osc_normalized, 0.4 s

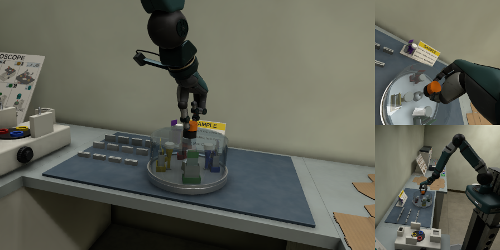R 445 -355 148, 0 0 -100, 71 -70 0, 15, tips 9 26 125, 20 68 126, 6 44 70. Base. Camera -186 -270 313, 96 -12 -26, -10 -99 7

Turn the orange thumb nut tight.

[0.000, 0.000, 0.000, 0.000, 0.000, 0.000, 0.58, -0.006, -0.087, 0.008, -0.016, 0.087, 0.012, 0.000, 0.000, 0.000, 0.000, 0.000, 0.000]
